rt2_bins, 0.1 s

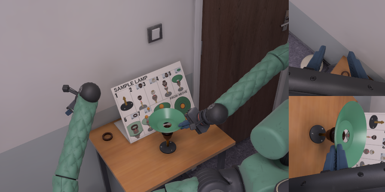R 468 272 180, 47 60 -65, 40 51 76, 3. L 562 755 286, 49 51 -71, 79 -61 10, 51. Camera -622 494 1220, 79 -5 -61, -11 -99 -7

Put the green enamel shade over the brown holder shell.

0 128 128 125 128 128 128 254 128 128 128 128 128 128 136
